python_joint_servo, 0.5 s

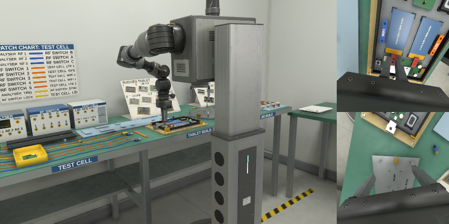R joints 98 34 -119 107 -65 -1 -152, 492 -258 142, 0 0 -100, 72 69 0, 100. L joints 82 5 -113 94 -68 -10 -87, 448 48 53, 0 0 -100, -100 -7 0, 13. Torso joints 812. Base. Camera -914 798 434, 85 -49 -21, -50 -86 -4
right.servo_j([1.705, 0.586, -2.071, 1.869, -1.136, -0.016, -2.654])
right.gripper.move(0.100)
left.servo_j([1.427, 0.081, -1.965, 1.647, -1.178, -0.172, -1.515])
left.gripper.move(0.013)
torso.move(0.812)
base.move(0.000, 0.000, 0.000)

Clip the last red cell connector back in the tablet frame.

right.servo_j([1.704, 0.585, -2.071, 1.868, -1.136, -0.015, -2.654])
left.servo_j([1.414, 0.082, -1.972, 1.635, -1.167, -0.181, -1.528])
left.gripper.move(0.000)
